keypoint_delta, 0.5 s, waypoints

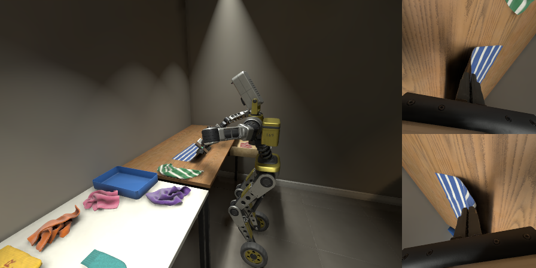R 106 512 1562, -68 73 -12, 73 63 -27, 2. L -40 520 1208, -44 73 52, -73 -63 27, 2. Base. Camera 1430, -1 29 96, 100 3 0

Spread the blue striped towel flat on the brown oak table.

R547545484520519493516510494 L547541484520517493516509495 B500500500
